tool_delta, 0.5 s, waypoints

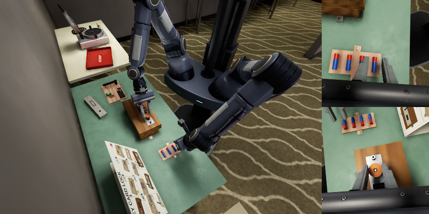R -79 667 522, 20 85 -48, -92 0 -38, 27. L 88 727 394, -25 86 44, 87 0 49, 25. Base. Camera 783, -1 76 65, 100 1 0

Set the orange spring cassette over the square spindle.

R494500510500500501474 L500500499 B500500500
